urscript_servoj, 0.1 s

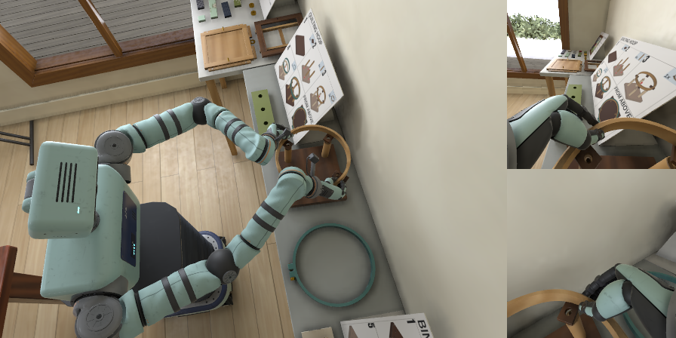R joints 84 -1 -21 46 156 84 -93, 738 60 983, 48 55 -68, 63 -76 -16, 3, tips 13 29 104, 18 45 105, 4 46 105. L joints 72 46 -48 95 131 163 -88, 625 265 980, 73 9 -68, 29 -94 18, 0, tips 16 -33 104, 17 -48 105, 5 -38 53. Torso joints 203. Base. Camera 513 -273 1874, -3 44 -90, 98 -15 -10
servoj([1.4636, -0.0101, -0.3744, 0.8039, 2.7142, 1.4626, -1.6234]) # right
rq_move(244) # right
set_thumb([0.013, 0.029, 0.104]) # right
set_index([0.018, 0.045, 0.105]) # right
set_middle([0.004, 0.046, 0.105]) # right
servoj([1.2593, 0.7999, -0.8404, 1.6643, 2.2891, 2.8529, -1.5325]) # left
rq_move(255) # left
set_thumb([0.016, -0.033, 0.104]) # left
set_index([0.017, -0.048, 0.105]) # left
set_middle([0.005, -0.038, 0.053]) # left
set_torso([0.203])
set_base([0.000, 0.000, 0.0000])

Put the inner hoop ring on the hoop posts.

servoj([1.4496, -0.0162, -0.3730, 0.7959, 2.7175, 1.4384, -1.6212]) # right
rq_move(255) # right
set_thumb([0.015, 0.045, 0.099]) # right
set_index([0.017, 0.036, 0.101]) # right
set_middle([0.004, 0.037, 0.101]) # right
servoj([1.2380, 0.7861, -0.8355, 1.6562, 2.3100, 2.8095, -1.4925]) # left
set_thumb([0.018, -0.047, 0.099]) # left
set_index([0.017, -0.032, 0.098]) # left
set_base([0.000, 0.000, 0.0001])
